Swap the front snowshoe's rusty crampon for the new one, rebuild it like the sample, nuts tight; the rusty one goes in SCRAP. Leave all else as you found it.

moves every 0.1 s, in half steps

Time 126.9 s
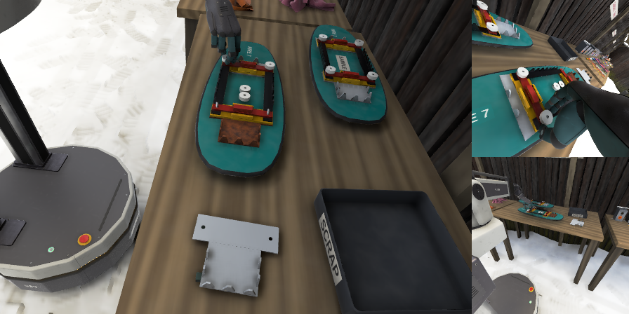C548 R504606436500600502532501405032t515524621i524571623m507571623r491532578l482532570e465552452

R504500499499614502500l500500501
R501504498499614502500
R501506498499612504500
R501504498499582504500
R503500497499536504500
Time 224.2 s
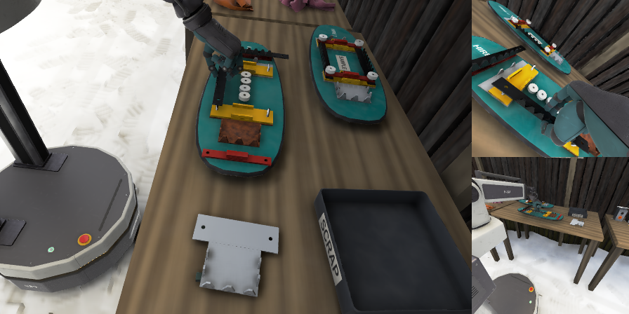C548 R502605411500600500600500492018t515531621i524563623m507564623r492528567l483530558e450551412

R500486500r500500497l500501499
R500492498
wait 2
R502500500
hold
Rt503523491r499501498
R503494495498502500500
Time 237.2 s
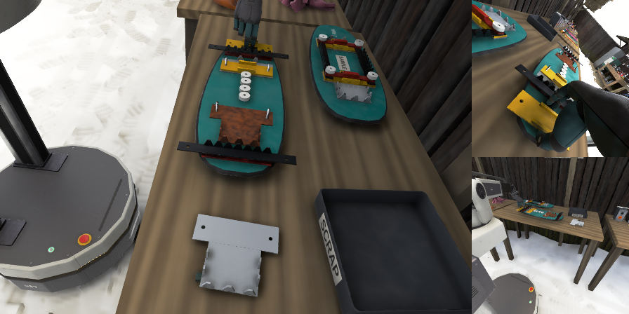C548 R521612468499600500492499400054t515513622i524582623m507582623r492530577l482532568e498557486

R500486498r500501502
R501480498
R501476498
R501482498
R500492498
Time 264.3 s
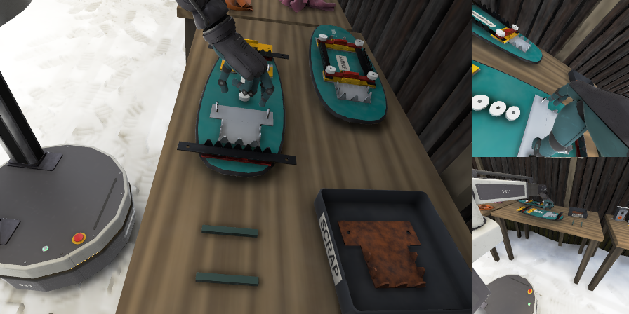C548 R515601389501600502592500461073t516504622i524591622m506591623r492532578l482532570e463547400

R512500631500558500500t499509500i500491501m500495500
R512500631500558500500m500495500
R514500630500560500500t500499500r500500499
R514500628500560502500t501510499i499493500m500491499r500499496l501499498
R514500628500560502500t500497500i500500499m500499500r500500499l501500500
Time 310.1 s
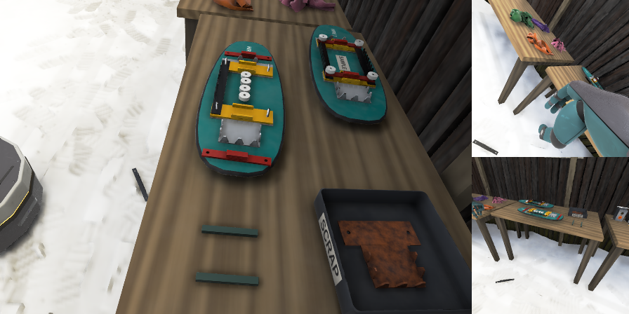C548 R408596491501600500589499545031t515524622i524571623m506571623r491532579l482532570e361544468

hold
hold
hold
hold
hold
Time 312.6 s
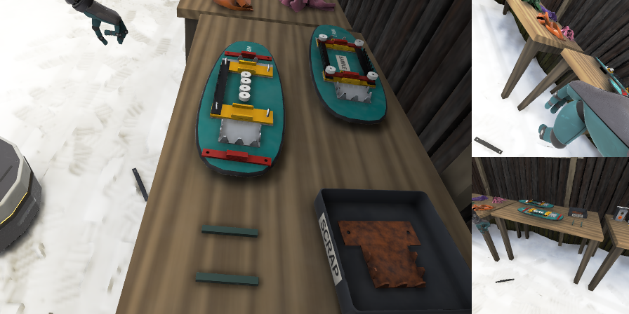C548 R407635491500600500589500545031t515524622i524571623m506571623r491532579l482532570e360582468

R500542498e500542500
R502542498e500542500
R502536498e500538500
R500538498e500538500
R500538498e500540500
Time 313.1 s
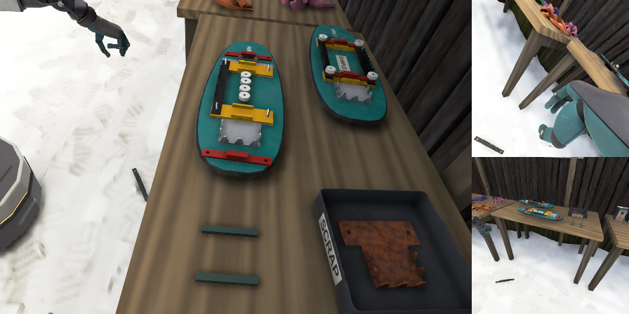C548 R407645491500600500589500545031t515524622i524571623m506571623r491532579l482532570e360593468

R502540498e500542500
R502542498e500542500
R500536498e500536500
R500536498e500536500
R502536498e502536502
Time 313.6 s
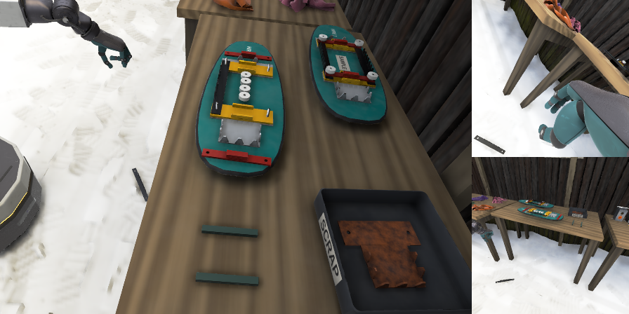C548 R407656491500600500589500545031t515524622i524571623m506571623r491532579l482532570e360604468

R502536498e502536502
R500536498e500536500
R500534500e500536500
R502538500e500540500
R502542498e500544500
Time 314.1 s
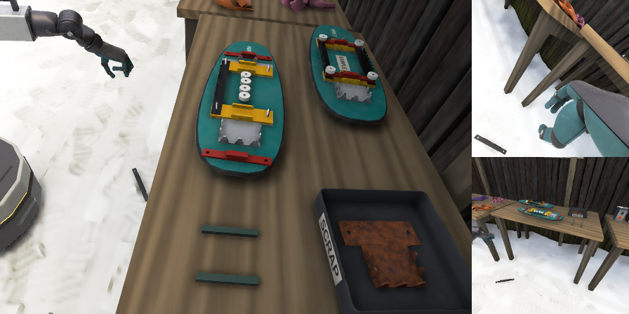C548 R407667491500600500589500545031t515524622i524571623m506571623r491532579l482532570e360614468

R500544498e500544500
R500540498e500542500
R502534498e500536500
R502528498e500530500
R500520498e500522500
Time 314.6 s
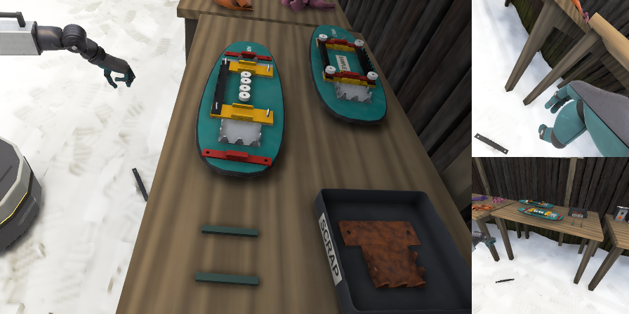C548 R407678491500600500589500545031t515524622i524571623m506571623r491532579l482532570e360625468

R500512498
hold
hold
R502504500
R502508500
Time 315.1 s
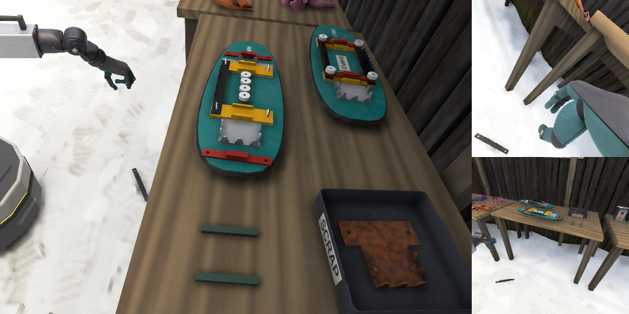C548 R407679491500600500589500545031t515524622i524571623m506571623r491532579l482532570e360627468

R500514498e500514500
R500522498e498524498
R500530498e500530500
R502534500e500534500
R502542500e500542500
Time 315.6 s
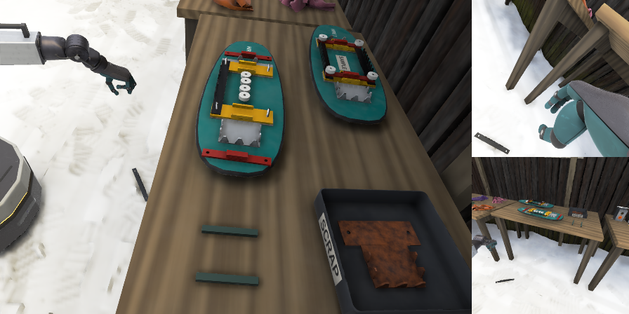C548 R407686491500600500589500545031t515524622i524571623m506571623r491532579l482532570e360634468

R500546498e500546500
R500546498e500546500
R500546498e500546500
R502544498e500544500
R502540498e500540500
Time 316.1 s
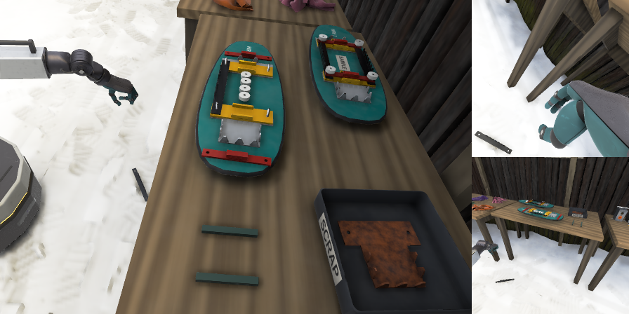C548 R407698491500600500589500545031t515524622i524571623m506571623r491532579l482532570e360646468

R500536500e500536500
R500532500e498534502
R500538498e500540500
R500544498e500544500
R502542498e500542500
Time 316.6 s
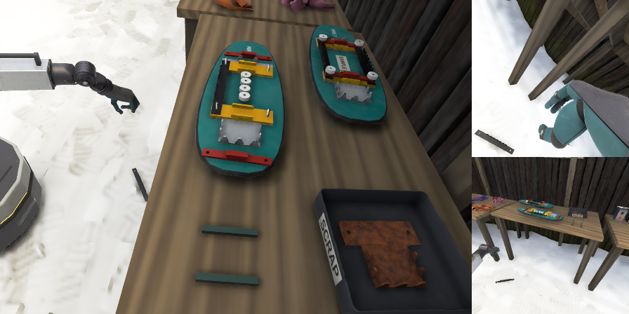C548 R407710491500600500589500545031t515524622i524571623m506571623r491532579l482532570e360657468

R502538500e500538500
R500530500e498532502
R500534498e498536498
R500538498e500540500
R500542498e500542500
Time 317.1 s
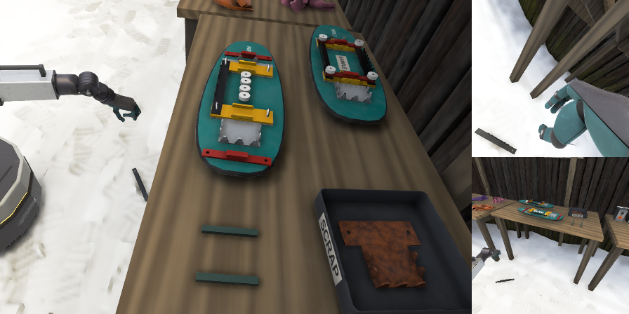C548 R407720491500600500589500545031t515524622i524571623m506571623r491532579l482532570e360667468

R500544500e500544500
R502542500e500542500
R502534498e500534500
R500530498e500530500
R500530498e498532498
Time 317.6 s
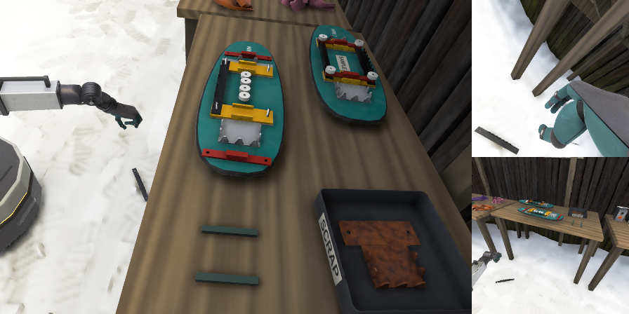C548 R407731491501600500589500545031t515524622i524571623m506571623r491532579l482532570e360678468

R500534500e500536500
R500540500e500540500
R500534500e500536500
R502538498e502538500
R502538498e500538500
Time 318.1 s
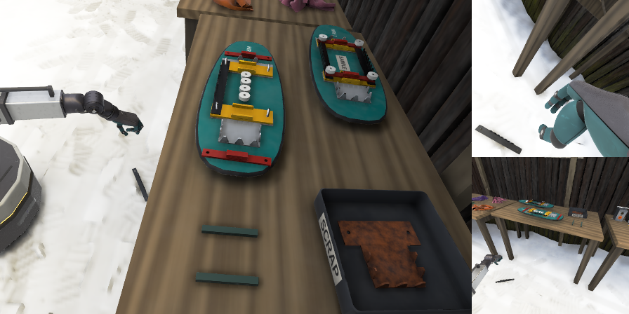C548 R407741491500600500589500545031t515524622i524571623m506571623r491532579l482532570e360688468

R500532500e500534500
R500536500e498538500
R500542498e500542500
R500538498e500538500
R500536500e500538500
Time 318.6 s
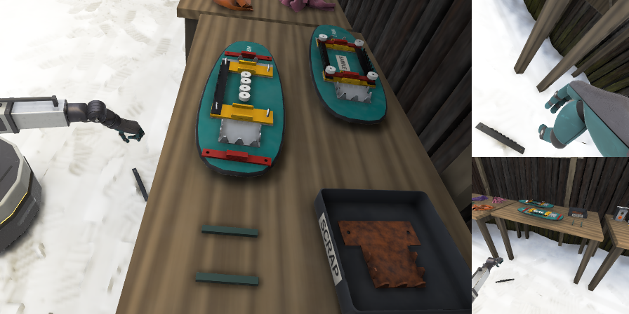C548 R407752491500600500589500545031t515524622i524571623m506571623r491532579l482532570e360699468

R500538500e500540500
R502536500e500538500
R502530498e500532500
R500524498e500526500
R500516500
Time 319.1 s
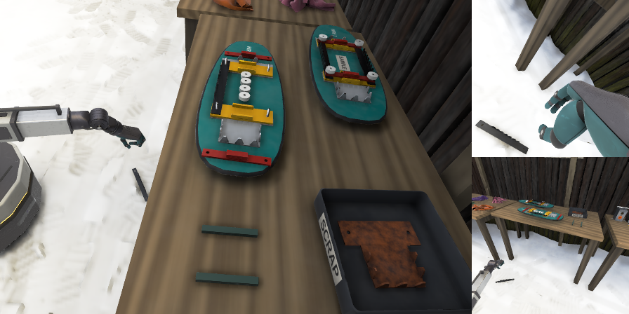C548 R407761491500600500589500545031t515524622i524571623m506571623r491532579l482532570e360708468

R500508500
hold
hold
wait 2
Rt499497501i499505500m500497499
Rt499486503i497516500m499488495
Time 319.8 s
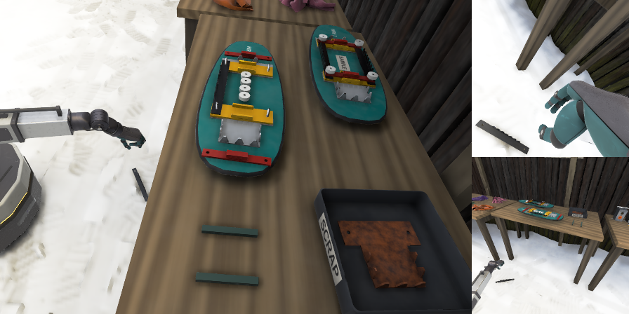C548 R407762491500600500589500545032t515524622i524572623m506570623r491532579l482532570e360709468

Rt500475502i496526498m499475481
Rt500471499i493526495m499475474
Rt500479497m502481473
Rt500489498m501490482
Rm501495490
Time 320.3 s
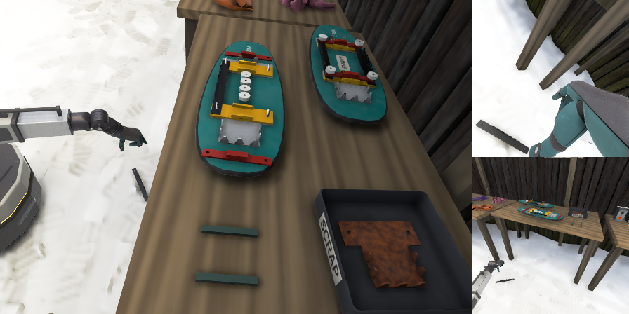C548 R407762491500600500589500545064t515492622i516602619m506539591r491532579l482532570e360709468

hold
R500502500t501501500i500499501
R500518500t500505500i499495502
R500538500t500508500i499492502
R496568501500498500500t500510500i500491503
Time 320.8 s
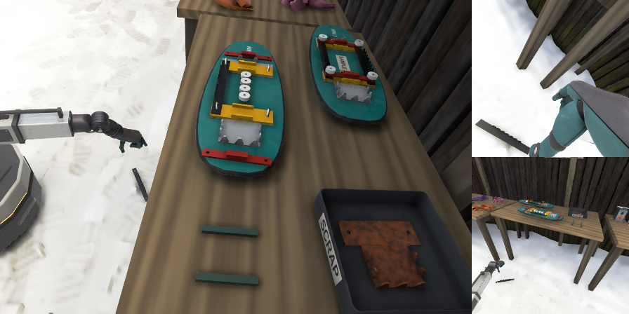C548 R407766491500600500589500545057t515495622i515598620m507537587r491532579l482532570e360713468

R494596501t500510499i500491500
R494610501500498502500t500510493i500491495
R494610501500496502500t500511488i500491489
R494610501t500509487i501491485
R494610501502498500500t501509490i501490489
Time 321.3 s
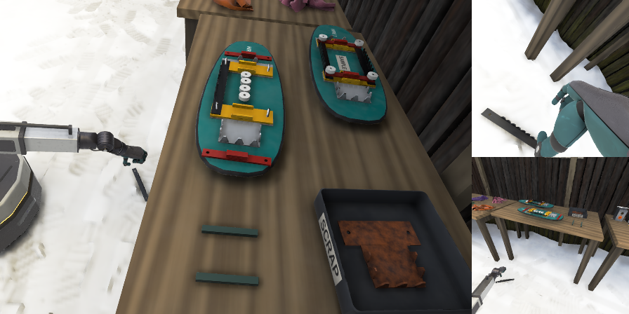C548 R405795491500600500588501547033t515512611i515583611m507537587r491532579l482532570e360737468

R494608503502498500500t501509493i501490494
R494602501500498500500t501507496i500496498
R496578501500498500500t501504498i501497499
R498548500t500501500i500498499
R498522500t500505499i501493498m500499498r500499497l501500498
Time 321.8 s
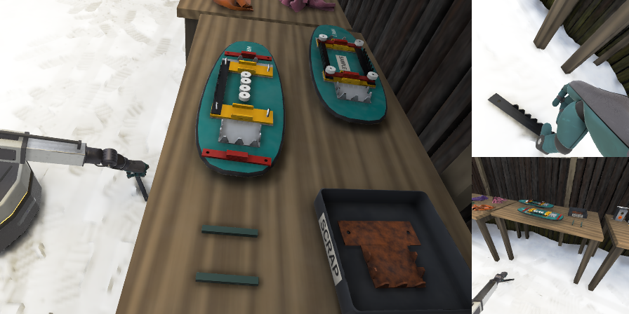C548 R404818492500600500587500549019t517522605i517574605m507537587r491532579l482532570e360758468

Rt500502499i500498500m499500500r500500499l500501500
R500500500t501505498i501496499m500499499r500499498l501500499
Rt500499500i499502501m500500501r500500501l500500502
Ri500501501
hold
Rr500500499
R500498502
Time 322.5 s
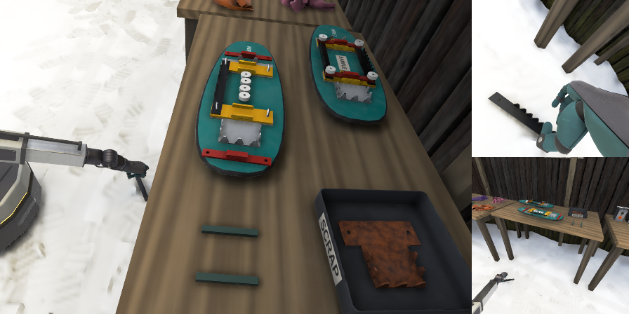C548 R404820492500600500587500549015t517524604i517571605m506536587r491531579l482532571e360758468

hold
hold
hold
R500512500
R500528500
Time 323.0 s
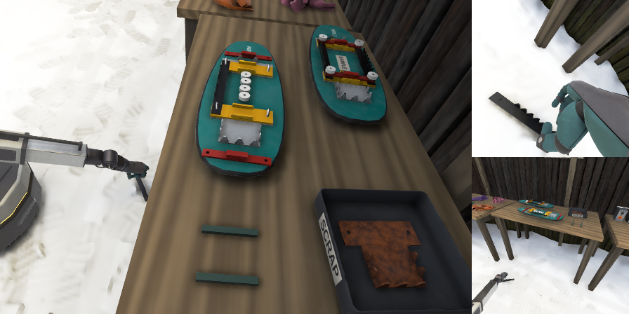C548 R404821492500600500587500549015t517523604i517571605m506536587r491531579l482532571e360759469

R500542500
R502550498
R502544498
R500532500
R500516500
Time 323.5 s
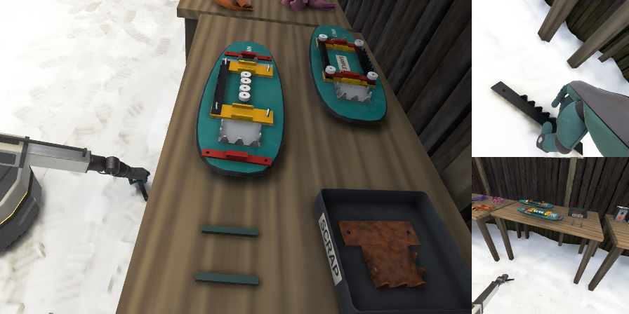C548 R404832492500600500587500549015t517523604i517571605m506536587r491531579l482532571e361769469

hold
hold
hold
R500508498
R499518496
R499524496
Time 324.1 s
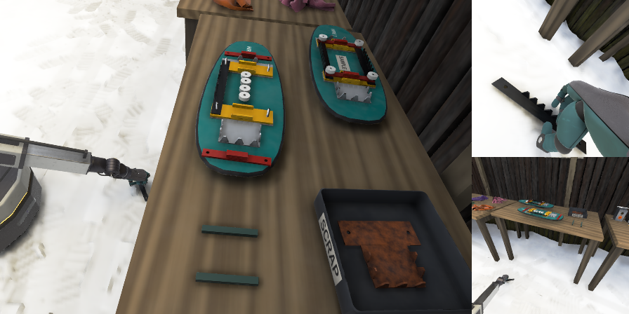C548 R404835491500600500587500549015t517523604i517571605m506536587r491531579l482532571e361771468

R500522498
R502518500
R500514500
hold
R498504500
Ri499501500
hold
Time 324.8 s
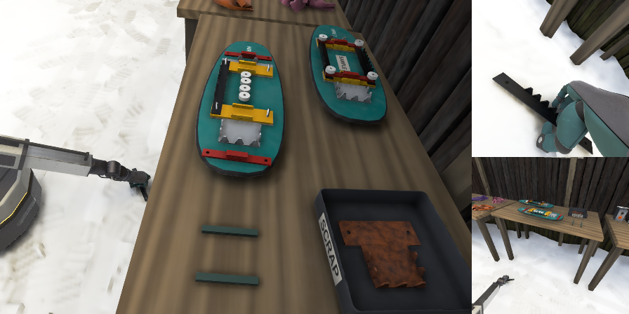C548 R404838491500600500587500549015t517523604i517571604m506536587r491531579l482532571e361775468

Rt501502500i500499501
Rt501505500i501496501
hold
Rt500504500i500496500
Ri500496500
Rt500502500i500496500
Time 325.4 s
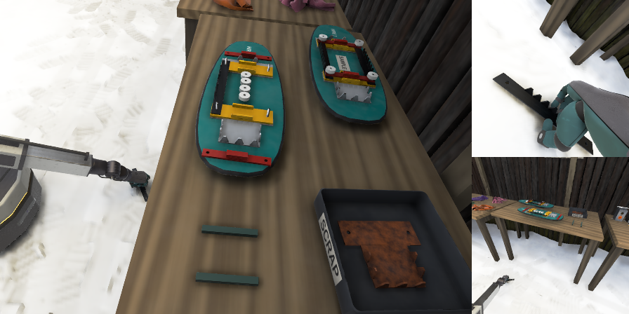C548 R404838491500600500587500549008t517529604i518567605m506536587r491531579l482532571e361775468

Rt500502500i500496500
Rt500503500i500496500
Rt500500499i500499500l501501500
Rt500502498i500497499m500499497r500499496l501500497
Rt500503498m500498496l502499496
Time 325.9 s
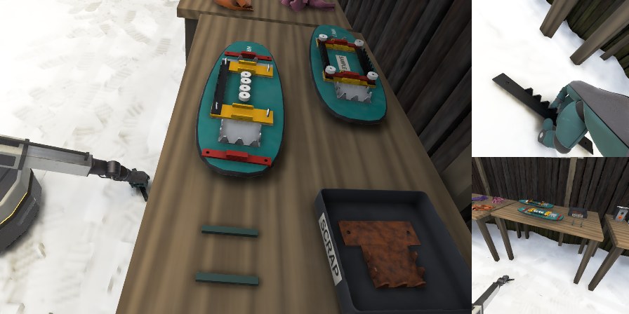C548 R404838491500600500587500549006t517529604i518564604m506536586r491531578l482532570e361775468

Rt501505498i501495499m500498496r500499496l502499496
Rm500498496r500499496l502499496
R500498500m500498496r500499496l501499496
R500494500t500504498m500499496r500499496l501499496
R500488500m500499496r500499496l501500497
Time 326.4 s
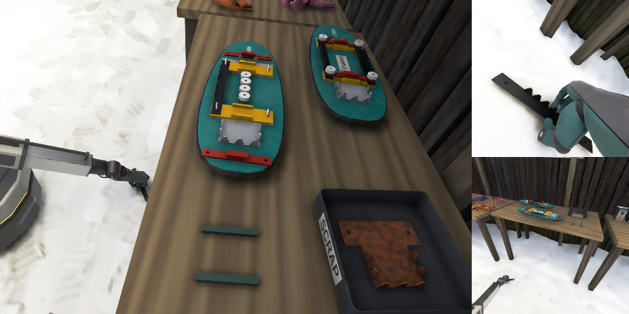C548 R404838491500600500587500549003t518530605i518563605m507533580r491530572l483530562e361775468

R500484500t500505497m500499496r500499496l501500498
R500484500m500499496r500499496l500500498
R500484500
Rt500504497m500500497r500500496l500501499
R500496500
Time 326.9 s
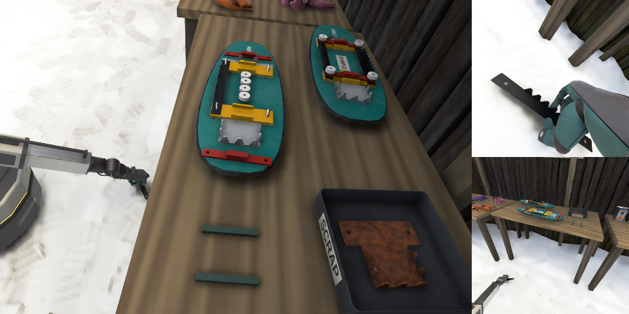C548 R404834491500600500587500549002t518530605i518563605m507532574r492528568l483530559e361771468

hold
Rm500501498r500500497l501500500
R500498500
R500490500
R500480500
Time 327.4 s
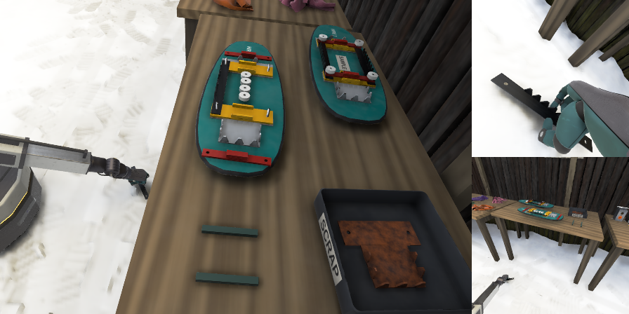C548 R404833491500600500587500549003t518530605i518563605m507533571r492529566l483531557e361771468

R500466498
R500452498
R501442496
R502440489500502500500
R504440477500506500500
